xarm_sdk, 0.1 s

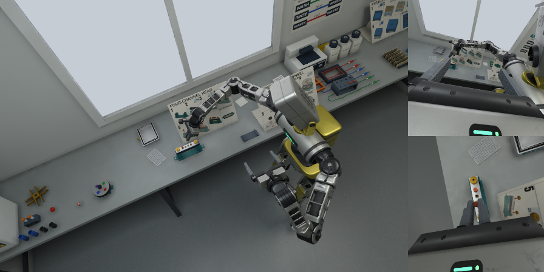R 546 -420 174, 52 -2 -86, -4 -100 0, 11. L 346 98 559, -5 -97 -25, -100 5 3, 110. Base. Camera 644 565 1629, -11 -54 -83, -90 41 -15
right.set_servo_cartesian([545.7, -420.3, 173.7, -179.9, -31.1, -2.2])
right.set_gripper_position(87)
left.set_servo_cartesian([345.7, 97.5, 559.4, 173.6, -75.5, -86.4])
left.set_gripper_position(850)
base.move(0.0, 0.0, 0.0)

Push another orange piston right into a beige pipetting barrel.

right.set_servo_cartesian([545.8, -420.0, 170.0, -180.0, -31.1, -2.2])
right.set_gripper_position(2)
left.set_servo_cartesian([345.6, 97.6, 559.5, 173.6, -75.5, -86.4])
base.move(-0.1, 0.0, 0.0)
